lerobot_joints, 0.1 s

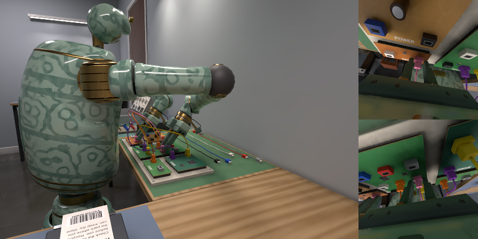R joints 105 21 -111 104 -84 95 43, 335 -68 849, -61 -1 -79, 1 -100 1, 25. L joints 96 34 -103 122 -95 97 53, 271 112 848, -61 0 -79, -1 -100 0, 25. Torso joints 235. Base. Camera 48 -824 1121, 41 89 -20, 91 -42 1
{"right_j1.pos": 104.6, "right_j2.pos": 21.4, "right_j3.pos": -110.7, "right_j4.pos": 103.9, "right_j5.pos": -83.7, "right_j6.pos": 95.0, "right_j7.pos": 43.5, "right_grip.pos": 23, "left_j1.pos": 96.4, "left_j2.pos": 33.8, "left_j3.pos": -103.5, "left_j4.pos": 122.0, "left_j5.pos": -94.7, "left_j6.pos": 97.4, "left_j7.pos": 53.1, "left_grip.pos": 23, "t1.pos": 234.9, "forward.pos": 0.0, "left.pos": 0.0, "turn_left.pos": 0.0}

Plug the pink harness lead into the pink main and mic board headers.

{"right_j1.pos": 107.2, "right_j2.pos": 21.5, "right_j3.pos": -109.7, "right_j4.pos": 102.5, "right_j5.pos": -82.3, "right_j6.pos": 98.2, "right_j7.pos": 41.2, "right_grip.pos": 23, "left_j1.pos": 98.9, "left_j2.pos": 34.0, "left_j3.pos": -101.9, "left_j4.pos": 121.2, "left_j5.pos": -92.7, "left_j6.pos": 99.9, "left_j7.pos": 51.4, "left_grip.pos": 23, "t1.pos": 235.2, "forward.pos": 0.0, "left.pos": -0.1, "turn_left.pos": 0.0}
